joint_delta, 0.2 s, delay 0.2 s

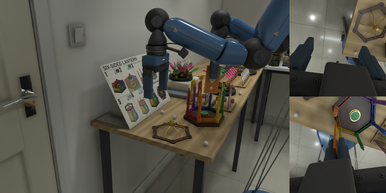R joints -48 15 100 0 -113 18, 374 114 232, 2 3 -100, 50 -87 -1, 6. L joints 27 18 97 0 -114 -27, 482 417 235, 0 0 -100, 0 -100 0, 94. Torso joints 832. Base. Camera 126 1092 489, 48 -81 -34, -86 -51 0

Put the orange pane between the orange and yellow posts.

R499492363497625500497 L500500501500500500500 B500500500
